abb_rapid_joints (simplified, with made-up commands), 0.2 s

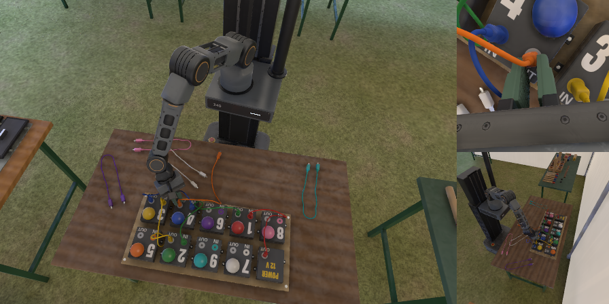R joints 18 61 85 55 35 -114, 605 -83 70, 33 39 -86, 76 -65 0, 13. Torso joints 563. Base. Camera 952 184 1058, -52 -12 -84, -27 96 3
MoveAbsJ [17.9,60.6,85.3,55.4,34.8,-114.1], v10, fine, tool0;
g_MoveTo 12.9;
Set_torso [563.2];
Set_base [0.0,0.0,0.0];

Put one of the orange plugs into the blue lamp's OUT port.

MoveAbsJ [17.7,62.3,84.4,55.3,34.3,-114.1], v50, fine, tool0;
g_MoveTo 0.0;
Set_torso [562.4];
